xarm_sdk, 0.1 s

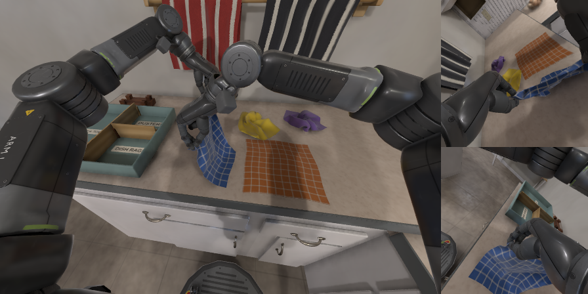R 378 120 156, 0 0 -100, 0 100 0, 0, tips 19 48 121, 26 57 126, 6 51 123, -10 43 56, -22 42 51. L 583 128 189, 0 0 -100, -7 100 0, 0, tips 11 -42 124, 17 -52 126, 6 -45 63, -10 -43 56, -22 -42 51. Base. Head 8 42. Camera 94 14 427, 71 10 -70, 14 -99 0
right.set_servo_cartesian([377.9, 120.0, 156.2, 179.9, 0.0, 179.9])
right.set_gripper_position(0)
right.move_thumb(18.7, 48.4, 121.0)
right.move_index(26.1, 56.9, 126.2)
right.move_middle(6.1, 50.5, 123.4)
right.move_ring(-9.9, 43.5, 55.7)
right.move_little(-21.8, 41.7, 51.1)
left.set_servo_cartesian([582.5, 127.8, 189.4, 180.0, 0.0, -175.8])
left.set_gripper_position(0)
left.move_thumb(10.9, -41.7, 123.9)
left.move_index(17.2, -51.7, 125.6)
left.move_middle(6.4, -44.8, 62.9)
left.move_ring(-10.1, -43.4, 55.7)
left.move_little(-21.7, -41.5, 50.9)
base.move(0.0, 0.0, 0.0)
head.move(8.0, 41.9)

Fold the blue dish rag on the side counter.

right.set_servo_cartesian([376.5, 102.8, 181.1, 179.9, -0.1, 179.9])
right.move_thumb(21.2, 79.2, 100.7)
right.move_index(18.6, 32.9, 114.6)
right.move_middle(4.7, 35.1, 113.3)
right.move_ring(-10.0, 43.7, 55.5)
right.move_little(-21.4, 41.7, 51.1)
left.set_servo_cartesian([582.9, 107.2, 215.6, 180.0, -0.1, -175.2])
left.move_thumb(17.5, -63.3, 114.7)
left.move_index(20.4, -28.8, 114.9)
left.move_middle(6.4, -44.7, 63.1)
left.move_ring(-10.3, -43.7, 55.4)
left.move_little(-21.2, -41.2, 51.2)
